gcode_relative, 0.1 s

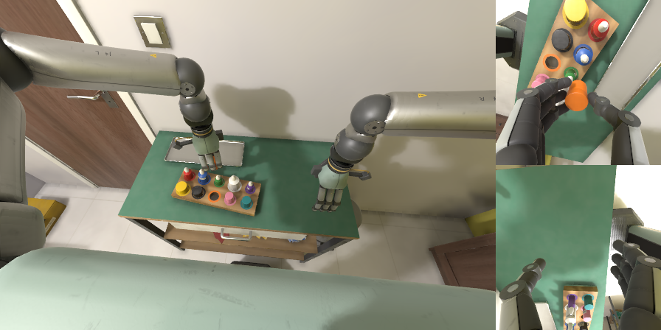R 415 -205 941, -2 0 -100, -100 0 2, 105, tips 0 -62 145, 23 60 147, 0 60 147, -23 60 147. L 491 165 959, 0 -1 -100, 95 33 0, 30, tips 0 23 144, 23 -19 146, 0 -25 147, -23 -20 146. Base. Head 5 56. Camera 126 6 1493, 55 5 -83, 9 -100 0

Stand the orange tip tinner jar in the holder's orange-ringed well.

T1 G91 G1 X0.0 Y0.0 Z0.0 A0.0 B0.0 C0.0 S105.6
T2 G91 G1 X-10.8 Y-0.8 Z-0.4 A0.0 B0.0 C0.0 S15.2
